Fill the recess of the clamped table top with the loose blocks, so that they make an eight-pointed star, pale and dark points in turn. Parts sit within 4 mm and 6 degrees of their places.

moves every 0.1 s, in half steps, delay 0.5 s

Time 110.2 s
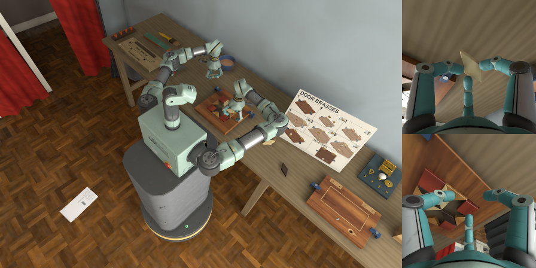C556 R558778473499600502442501418057t500463639i532518638m469518638e592715411 L527778555500600501469499595028t500529634i515489631m485489631e461727530

R539496468500550500500 L505498451499516498500
R539496468500548500500 L505496451499516498500t500490493i499507497m502507497
R539498468500548500500 L505498451500516500500
R539498468500548500500 L505498451500516500500
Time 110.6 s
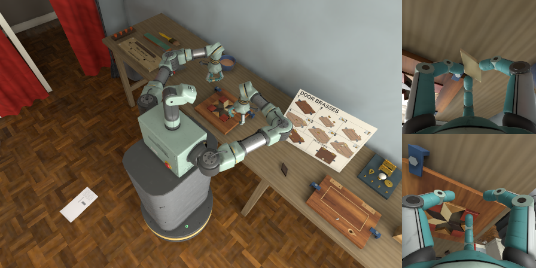C556 R565778467499600501421500438057t500463639i532518638m469518638e596717404 L528778548500600500477500597028t500529634i515489632m485489632e459727530

R540498470497550500500 L506498452500516500500
R542498469499550498500 L506498452500516500500
R540498470500550500500 L506496452500514500500
R539498468500548500500 L505498451500514500500
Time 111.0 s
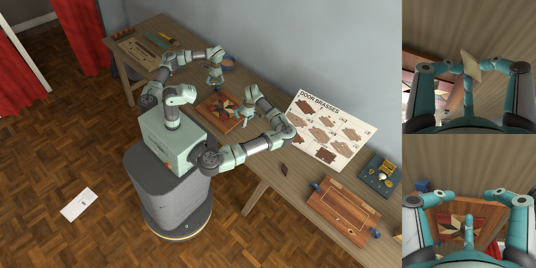C556 R572778462499600501406500467057t500463639i532518638m469518638e600718396 L529778539501600500488500599029t500529633i516490632m484489632e459728530

R539498468500548500500 L505496451500514500500
R539500468500548500500 L505498451500516500500
R540500470500550500500 L504498453500516500500
R538500471498550501500 L504500453500516500500
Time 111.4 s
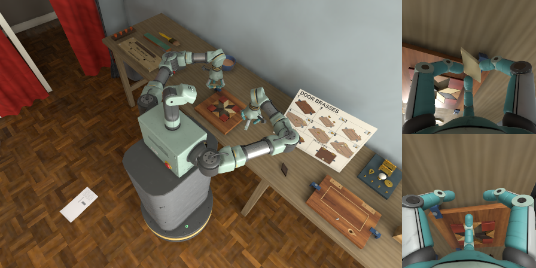C556 R580778457500600501400500496057t500463639i532518638m469518638e602720389 L530778531501600500497500600029t500529633i516490632m484489632e459728530

R540498470498550501500 L504500453500516500500
R539500468499548498500 L504500453500516500500i498507498m501508497
R539502468499548498500 L504500453500516500500
R537504469499548498500 L503500452500514500500
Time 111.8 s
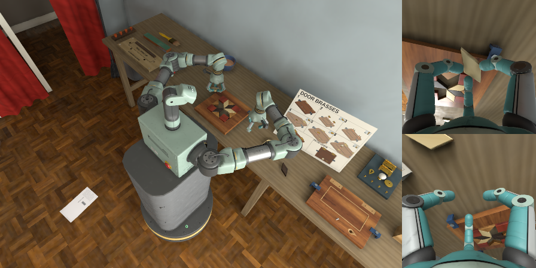C556 R586778452500600501403499525057t500463639i532518638m469518638e604721383 L531778523501600500506500600029t500529632i516490632m484489632e461729530

R538506471500550500500 L505502451498516501500
R538508471500550500500 L504504453498516501500
R540510470500550500500 L504506453500516500500
R539514468500548500500 L504508453500514500500
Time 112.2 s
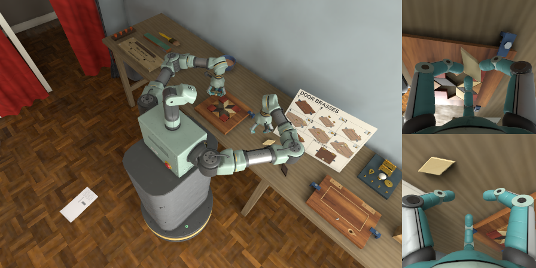C556 R593779447500600500414500552057t500463639i532518638m469518638e605723377 L532778515501600500516500599030t500529632i517490632m483490632e463729529

R537518469500548500500 L504510453500514500500
R535522470499548498500 L504512456499516498500
R532526476499550498500 L503514459499516498500e519522492
R525524480499546498500 L502512467499514498500
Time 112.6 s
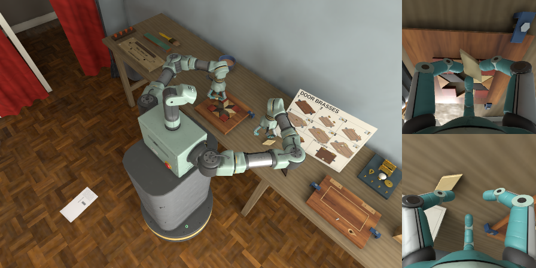C556 R600780442500600500433500574057t500463639i532518638m469518638e606725371 L533779507500600500525500597030t500529632i517490633m482490632e466730528

R517520486500538500500 L500510478500512500500
R507512493500524500500 L499506488
hold
hold
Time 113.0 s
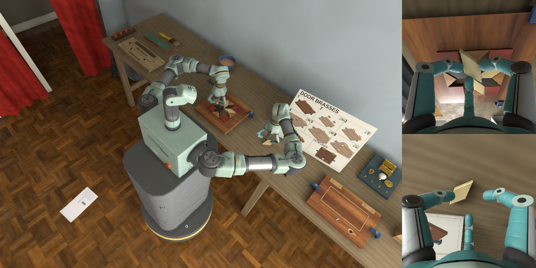C556 R607784437500600500457500590057t500463639i532518638m469518638e606728366 L534782499500600500533500594030t500529632i517490633m482490632e469732527

hold
hold
Lt500490495i497507496m504507497
R496496501 L497498502
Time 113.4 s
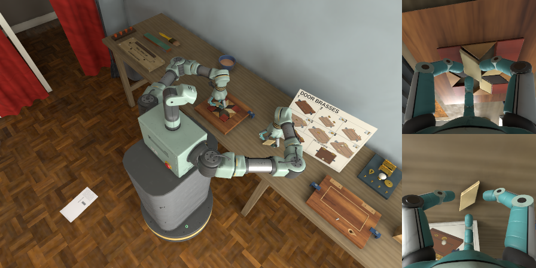C556 R609787435500600500474500597057t500463639i532518638m469518638e606731365 L534783496500600500538500592030t500529632i517490633m482490632e471734526

hold
R497496502
R497496502
hold
hold
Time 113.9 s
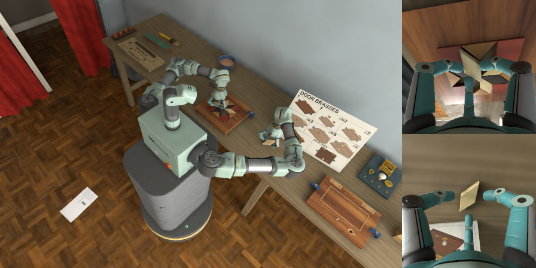C556 R609787435500600500474500597057t500463639i532518638m469518638e606731365 L534783496500600500538500592030t500529632i517490633m482490633e471734526

hold
L497498500
L497502500499502498500
L497506500498504497500
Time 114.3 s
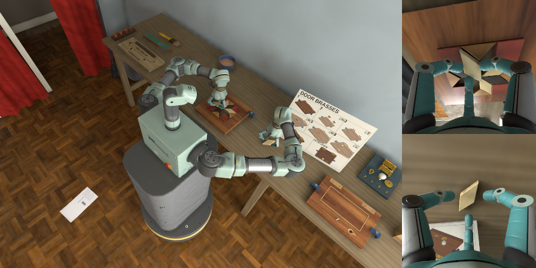C556 R609787436500600500474500597057t500463639i532518638m469518638e606731365 L534783497500600500538500592030t500529632i517490633m483490633e471734526

L497508500
L497510500
L497512500
L496512498
L496510498
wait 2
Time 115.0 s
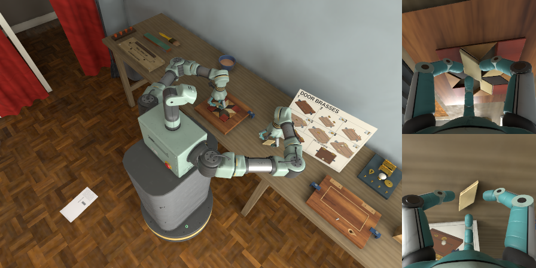C556 R609787436500600500474500597057t500463639i532518638m469518638e606731365 L534785497502600499540501592030t500529632i517490633m483490633e470735527

hold
R499510498502502499500t500501499i498499497m502499497 L497496500t500491496i496505497m504505497
R499524498t500505494i496498494m504498494 L497494500t500496499i499503499m501503499
R499528498i496498495 Lt500501501i501500500m499500500
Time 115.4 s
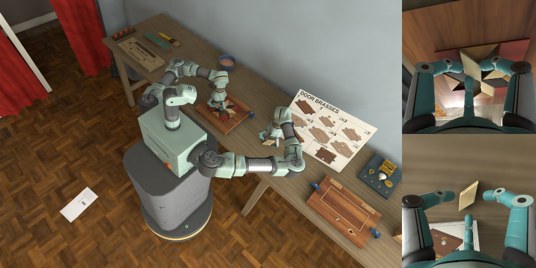C556 R609787435500600500474500597057t500463639i532518638m469518638e606731365 L534787497502600499540501592030t500529632i517490633m483490633e469737527

R499522498i496498497m504498497 L497490500t500502502i502499500m498499500
R497512500t500501499i496498499m504498499 L497482500t500502503i503498500m497498500
Rt500501500i496498500m504497500 L496470501t500506508i511493502m489493502
Rt500502500i496497500m504497500 L491460504500502500500t500508509i513492506m487492506
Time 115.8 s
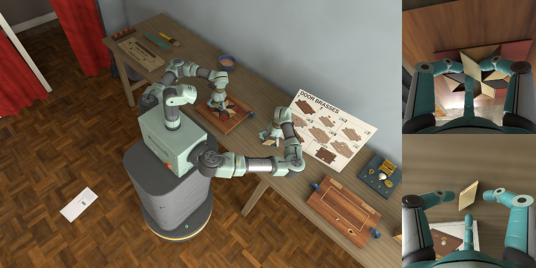C556 R609788435500600500474500597055t500464638i531517637m470517637e606732365 L534787497502600499540501592030t500529632i517490633m483490633e469737527

Rt500503500i496497500m504498500 L482454510t500506504
Rt500503500i495497500m504498500 L469460519500506500500t500502498
Ri495498500m504498500 L453472528500506500500t500502499
Rt500506500i495498500m504498500 L440484537500508500500t500499498
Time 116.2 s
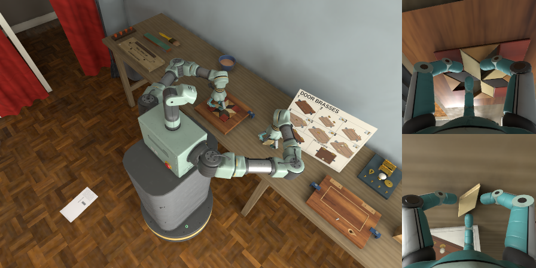C556 R609792435500600500475500597044t500468633i526515633m475515632e606734365 L534785497502600499540501592035t500531635i520489633m480489633e469735527

R497494500i495497500m504497500 L432492542501508502500
R497486500t500502499i498498498m502498498 L429496545501508502500
R497474500500498500500t500504497i494496495m506496495 L429498545501508502500
R489458508500490500500t500506495i492494493m509494493 L429498545500508500500
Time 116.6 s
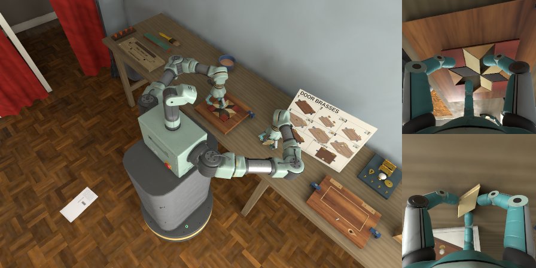C556 R609792435500600500475500597035t500471633i521512633m479512633e606734365 L531779499502600499542501591058t500538640i532482639m468482639e465730529

R475442517500482500500t500508496 L429498545500508500500
R448438534500474500500i494494496m506494496 L428498543500508500500
R423438551500468500500i496495497m504494497 L428498543500506500500
R402454566500464500500t500509495i497494498m503493498 L429498545500506500500
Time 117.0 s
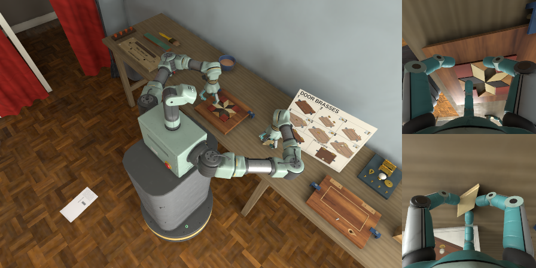C556 R609792435500600500475500597031t500473634i518511634m481512634e606734365 L521778505501600499545500589058t500537639i532481639m468481639e456729531

R391468574500464500500 L429498545501508502500
R386484577500464500500 L429500545501508502500
R384492578500464500500 L429500542501508502500
R384496578500464500500m502492497 L429500542500506500500
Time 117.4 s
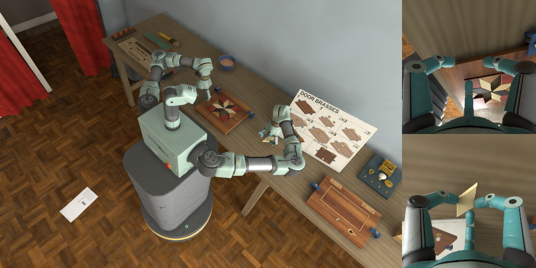C556 R604783439500600500464500593028t500471634i515511631m485512631e606728370 L508778514501600499550500587058t500537639i532481639m468481639e438728533

R386498577500464500500 L430500544502508499500
R386498577501464502500i498494498 L430502544502508499500
R386500577501464502500 L430506544503508500500
R386504577501464502500 L429512542501508502500
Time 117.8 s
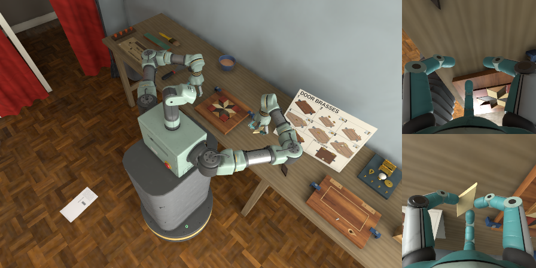C556 R586778452500600500445500584028t500471634i515511631m485511632e603726386 L496778522501600499554500584058t500537639i532481639m468481639e425727532

R386508574500464500500t500510494i499494498m501492497 L431518541501506502500
R391512571500464500500 L435524540501506502500
R401518564500464500500 L442528536501506502500
R425520550503466500500 L453530528501508502500
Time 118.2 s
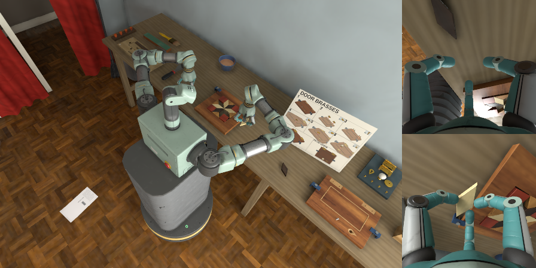C556 R569778464500600500431500572028t500471634i515510631m484511632e598725400 L485778528501600499557500582058t500537639i532481639m468481639e415727530

R448520534503472500500 L468528517
R474514515503482500500 L483518507
L494506502500502500500
Ri500494498
